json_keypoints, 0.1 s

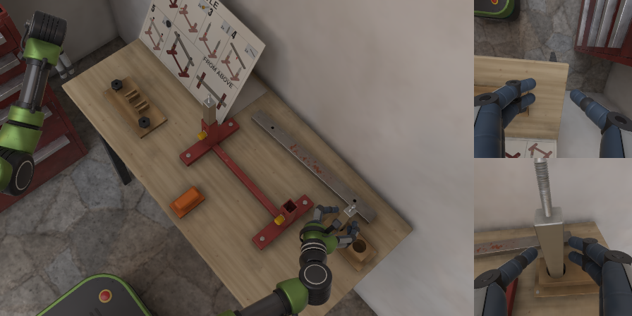R 776 -259 105, 88 0 -47, 0 -100 0, 42, tips 0 -30 145, 12 29 147, -12 29 147. L 461 571 136, 0 0 -100, 0 100 0, 47, tips 0 32 145, 12 -32 146, -12 -32 146. Base. Camera 297 -332 1270, 30 29 -91, 76 -64 4
{"right": {"points": [669.8, -259.0, 160.8, 775.7, -227.6, 104.7, 776.0, -289.4, 104.6], "thumb": [0.0, -30.0, 145.0], "index": [11.5, 29.0, 146.7], "middle": [-11.5, 28.7, 146.7]}, "left": {"points": [461.0, 571.1, 255.6, 461.2, 605.0, 135.7, 461.2, 538.0, 135.5], "thumb": [0.0, 32.4, 144.9], "index": [11.5, -31.5, 146.0], "middle": [-11.5, -31.9, 146.4]}, "base": [0.0, 0.0, 0.000]}

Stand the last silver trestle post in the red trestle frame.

{"right": {"points": [670.1, -258.9, 160.9, 775.9, -229.8, 104.6, 776.2, -287.0, 104.6], "thumb": [0.0, -27.0, 146.0], "index": [11.5, 25.0, 146.7], "middle": [-11.5, 24.7, 146.7]}, "left": {"points": [461.2, 571.3, 255.6, 461.3, 605.3, 135.6, 461.3, 537.5, 135.5], "thumb": [0.0, 32.9, 144.8], "index": [11.5, -31.6, 146.0], "middle": [-11.5, -32.0, 146.3]}, "base": [-0.1, 0.0, 0.000]}
